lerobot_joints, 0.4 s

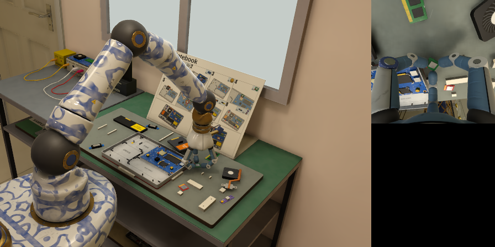R joints -4 43 -22 100 23 42 102, 528 -102 33, 0 0 -100, -68 -74 0, 23, tips 0 -19 132, 17 9 133, -18 10 132. Torso joints 519. Base. Camera -360 -677 812, 70 50 -50, 61 -79 7
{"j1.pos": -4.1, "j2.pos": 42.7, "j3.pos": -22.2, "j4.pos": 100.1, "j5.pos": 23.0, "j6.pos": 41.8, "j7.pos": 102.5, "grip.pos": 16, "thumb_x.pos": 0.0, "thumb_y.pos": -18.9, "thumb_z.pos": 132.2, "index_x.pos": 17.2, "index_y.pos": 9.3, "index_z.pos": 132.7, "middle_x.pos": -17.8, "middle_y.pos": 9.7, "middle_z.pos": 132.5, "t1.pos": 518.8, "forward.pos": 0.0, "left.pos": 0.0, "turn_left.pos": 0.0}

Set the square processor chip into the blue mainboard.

{"j1.pos": -4.9, "j2.pos": 41.1, "j3.pos": -22.6, "j4.pos": 100.5, "j5.pos": 22.1, "j6.pos": 42.9, "j7.pos": 102.3, "grip.pos": 6, "thumb_x.pos": 0.0, "thumb_y.pos": -16.2, "thumb_z.pos": 130.9, "index_x.pos": 12.1, "index_y.pos": 7.0, "index_z.pos": 129.5, "middle_x.pos": -12.9, "middle_y.pos": 7.2, "middle_z.pos": 129.3, "t1.pos": 518.9, "forward.pos": 0.0, "left.pos": 0.0, "turn_left.pos": 0.0}
